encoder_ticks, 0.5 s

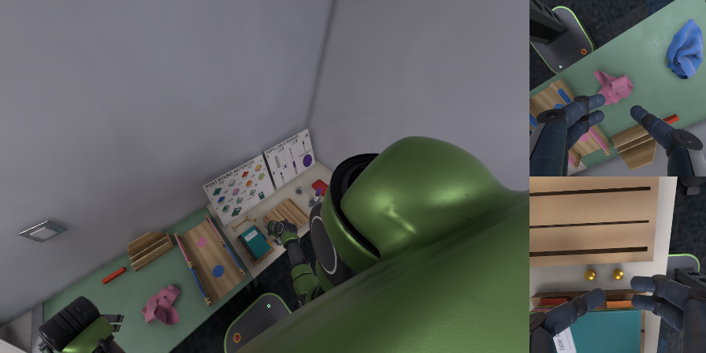R joints 29 -17 88 32 -40 130, 357 -330 812, 0 1 -100, -100 -4 0, 28, tips 0 -23 130, 12 22 131, -12 22 131. L joints 13 -11 129 -26 -87 -143, 402 341 1085, 0 0 -100, 57 82 0, 32, tips 0 25 145, 12 -24 147, -12 -24 147. Torso joints 813. Base. Head -39 50. Camera 91 -48 1814, 50 -40 -77, -62 -78 0
2377,1853,3045,2412,1595,3522,28,0,-23,130,12,22,131,-12,22,131,2191,1926,3516,1754,1062,417,32,0,25,145,12,-24,147,-12,-24,147,813,0,0,2048,1608,2617

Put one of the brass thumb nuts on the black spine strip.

2376,1858,3016,2425,1625,3504,28,0,-23,129,12,23,130,-12,22,130,2191,1926,3516,1754,1062,417,32,0,25,145,12,-24,147,-12,-24,147,813,0,0,2048,1609,2617
